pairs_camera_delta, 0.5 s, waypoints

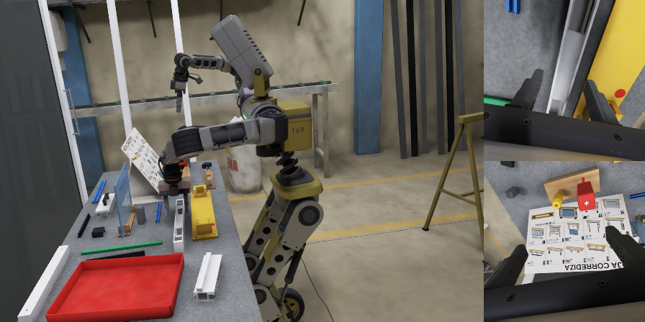R -293 -257 1873, -15 90 41, 14 42 -90, 110. L -243 188 1524, 8 95 30, 99 -12 10, 58. Base. Camera 1436, -8 -95 -31

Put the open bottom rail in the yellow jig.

R: position x=+0 y=+0 z=+0 | L: position x=+5 y=+51 z=+15 rotation rx=+0.1 ry=+0.1 rz=+0.1
